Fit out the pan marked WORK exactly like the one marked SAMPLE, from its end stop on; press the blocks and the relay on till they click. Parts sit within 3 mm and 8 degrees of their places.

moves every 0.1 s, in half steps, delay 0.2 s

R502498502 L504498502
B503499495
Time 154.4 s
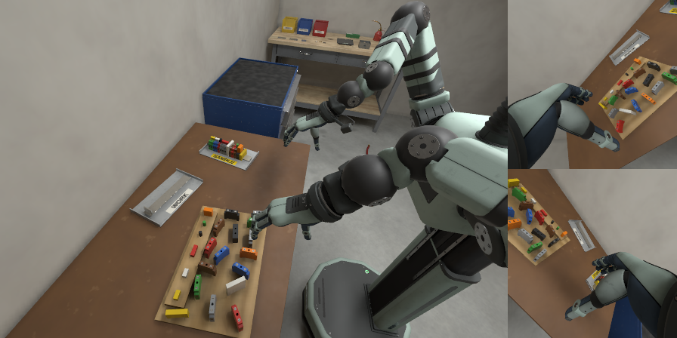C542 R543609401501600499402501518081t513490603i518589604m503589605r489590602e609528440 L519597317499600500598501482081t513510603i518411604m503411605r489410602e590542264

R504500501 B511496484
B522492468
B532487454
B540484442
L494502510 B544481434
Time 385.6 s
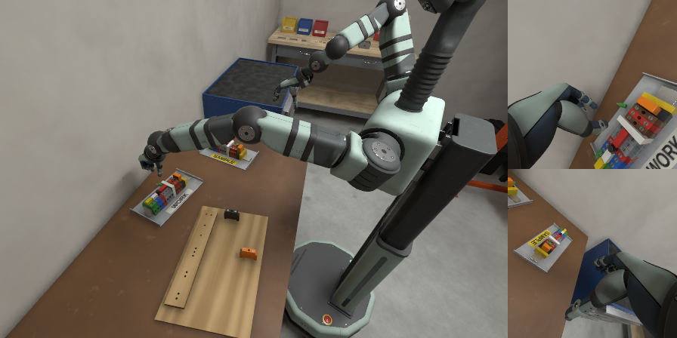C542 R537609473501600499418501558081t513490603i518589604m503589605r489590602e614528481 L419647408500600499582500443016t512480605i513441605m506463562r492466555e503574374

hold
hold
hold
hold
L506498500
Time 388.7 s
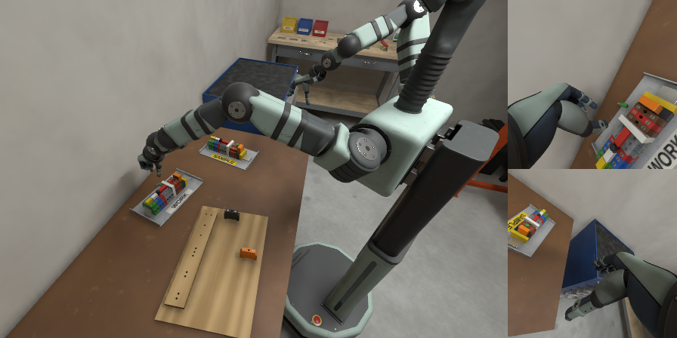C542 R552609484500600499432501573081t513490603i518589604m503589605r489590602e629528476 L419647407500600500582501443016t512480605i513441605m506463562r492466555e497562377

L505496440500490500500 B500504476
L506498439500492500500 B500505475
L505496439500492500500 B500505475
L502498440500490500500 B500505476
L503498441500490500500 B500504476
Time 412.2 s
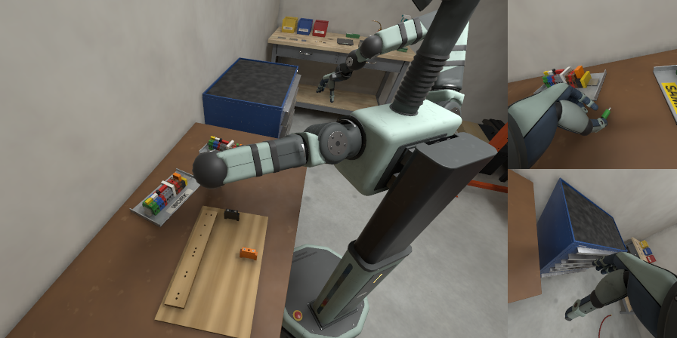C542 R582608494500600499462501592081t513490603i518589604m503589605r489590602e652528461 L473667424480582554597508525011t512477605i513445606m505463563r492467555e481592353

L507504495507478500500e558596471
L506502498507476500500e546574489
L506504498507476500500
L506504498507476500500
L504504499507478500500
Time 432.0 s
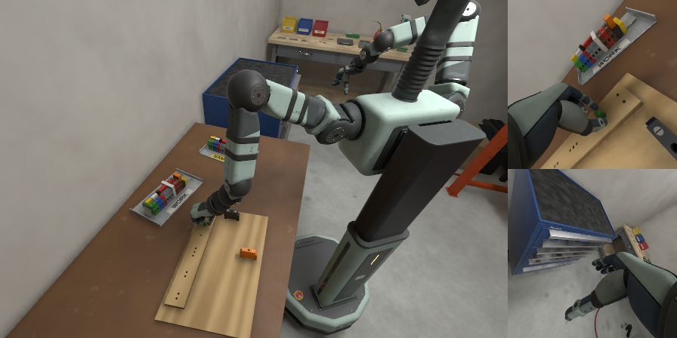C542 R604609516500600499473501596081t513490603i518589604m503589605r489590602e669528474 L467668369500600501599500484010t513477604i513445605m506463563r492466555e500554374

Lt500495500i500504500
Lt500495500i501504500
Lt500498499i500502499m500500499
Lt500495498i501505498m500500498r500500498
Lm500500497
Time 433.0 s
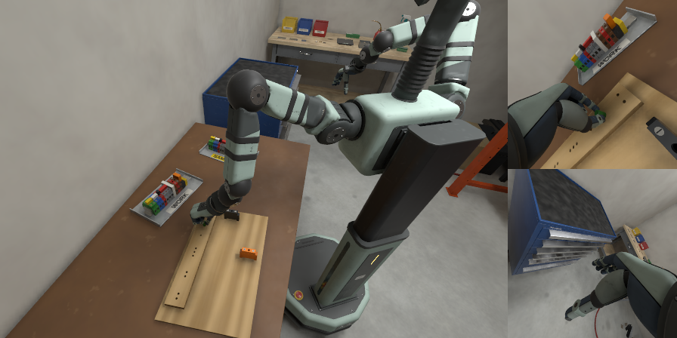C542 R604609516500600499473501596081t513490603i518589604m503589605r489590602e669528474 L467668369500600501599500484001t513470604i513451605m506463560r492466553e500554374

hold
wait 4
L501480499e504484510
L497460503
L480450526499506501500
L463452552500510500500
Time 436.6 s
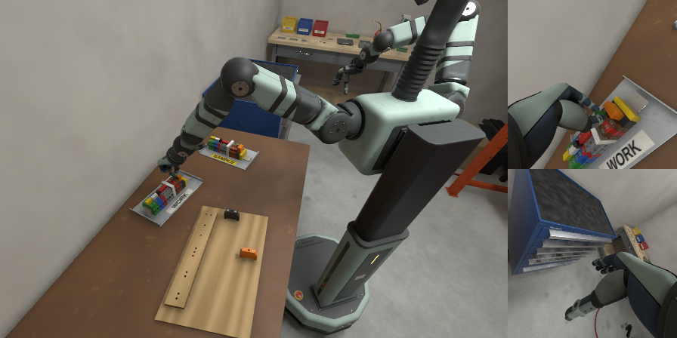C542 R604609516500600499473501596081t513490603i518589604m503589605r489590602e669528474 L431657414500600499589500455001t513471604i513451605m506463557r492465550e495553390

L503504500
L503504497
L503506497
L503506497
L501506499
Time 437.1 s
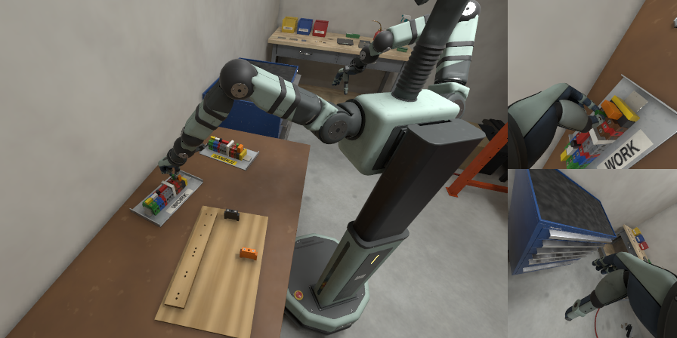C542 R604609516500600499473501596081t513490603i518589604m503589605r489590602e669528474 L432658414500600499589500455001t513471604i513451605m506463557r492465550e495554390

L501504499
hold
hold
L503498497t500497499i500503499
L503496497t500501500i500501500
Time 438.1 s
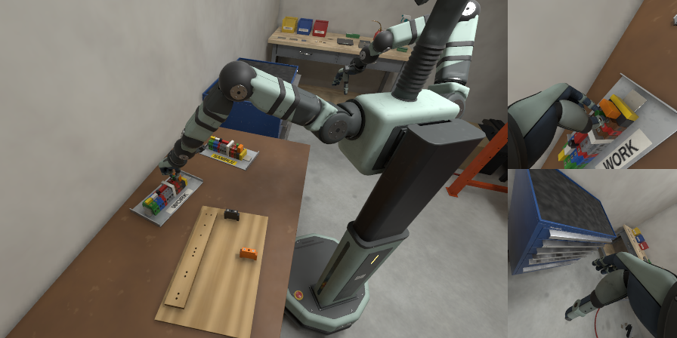C542 R604609516500600499473501596081t513490603i518589604m503589605r489590602e669528474 L432660414500600499589500455003t513472604i513450605m506463557r492465550e494555390

Lt500507500i499493500m500500502r500501502
Lm500500504r500501504
Lm500500505
L503494500i500498500m500501503r500500503
L503478500m499500502
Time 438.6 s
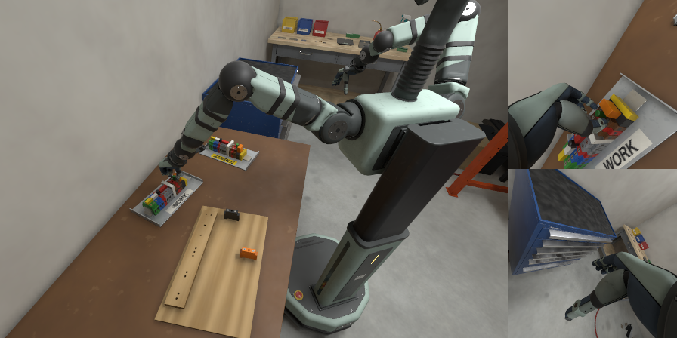C542 R604609516500600499473501596081t513490603i518589604m503589605r489590602e669528474 L432660414500600499589500455013t513479604i513443605m506463559r492466553e494555390

L506456497
L517432492e531448507
L533414486e544432507
L554414479e555426499
L565428471e558432493
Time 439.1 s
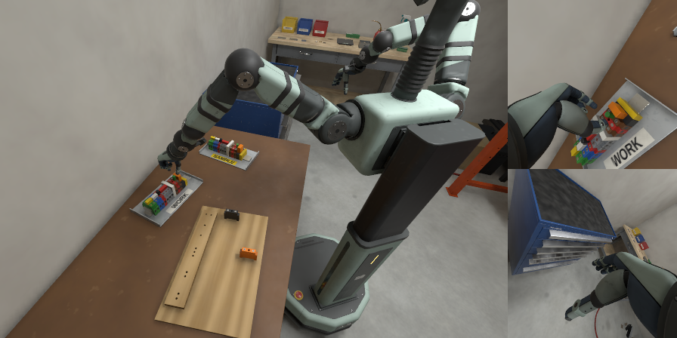C542 R604609516500600499473501596081t513490603i518589604m503589605r489590602e669528474 L434649413500600499589500455015t513480604i513441605m505463562r492466555e498548391

L555452475e547452493
L538470482e531472496
L528478489
L525478489
L526476487e531488448
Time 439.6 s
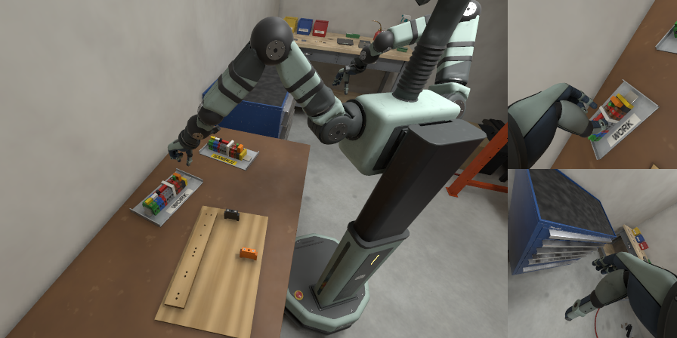C542 R605609516500600499473501596081t513490603i518589604m503589605r489590602e669528474 L447635408500600499589500455015t513480604i513441605m505463562r492466555e511533389

L529476487e540510383
L531478486e542538352
L529478485501500499500e537558365
L522482491e525552408
L511490498e509528459
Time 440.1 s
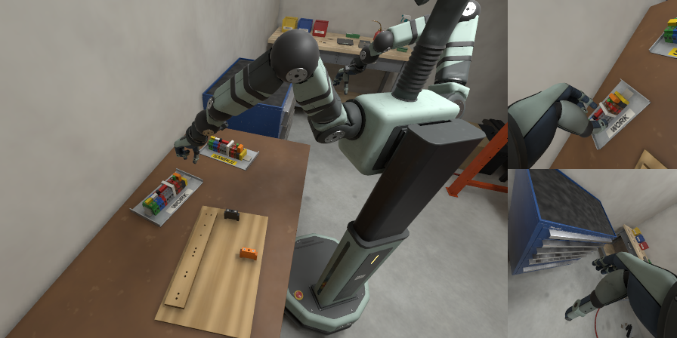C542 R605608516500600499473501596081t513490603i518589604m503589605r489590602e669528474 L453629405499600500589500455015t513480604i513441605m505463562r492466555e521534369

hold
hold
hold
hold
hold
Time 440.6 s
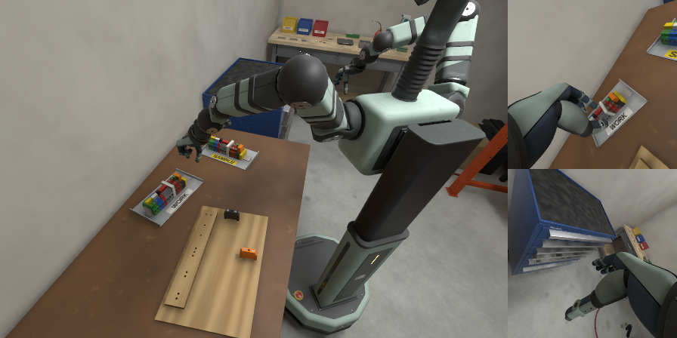C542 R604609516500600499473501596081t513490603i518589604m503589605r489590602e669528474 L455627405500600499589500455015t513480604i513441605m505463562r492466555e525541357

hold
hold
hold
hold
hold
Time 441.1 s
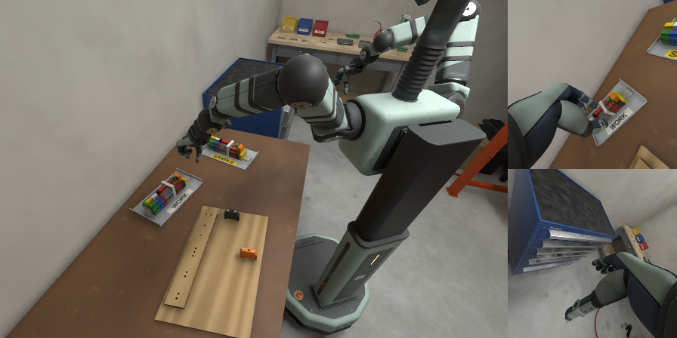C542 R604609516500600499473501596081t513490603i518589604m503589605r489590602e669528474 L455627404500600500589500455015t513480604i513441605m505463562r492466555e525541357

hold
hold
hold
hold
hold
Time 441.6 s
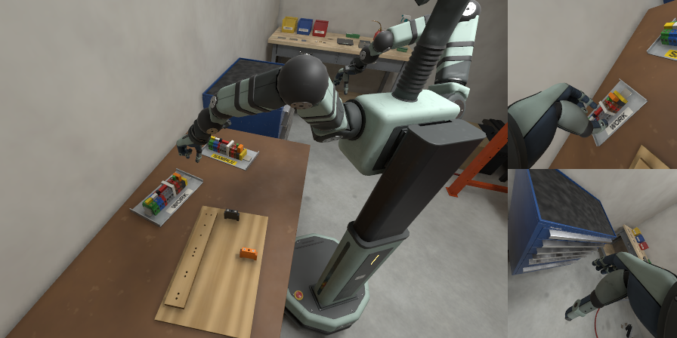C542 R604609516500600499473501596081t513490603i518589604m503589605r489590602e669528474 L455627404500600500589500455015t513480604i513441605m505463562r492466555e525541357

hold
hold
hold
hold
hold
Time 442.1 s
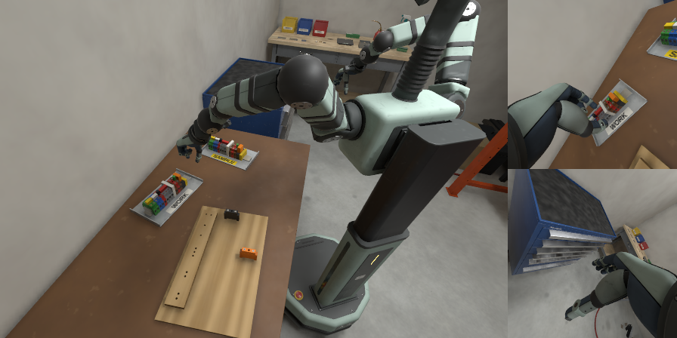C542 R604609516500600499473501596081t513490603i518589604m503589605r489590602e669528474 L455627404500600500589500455015t513480604i513441605m505463562r492466555e525541357

done
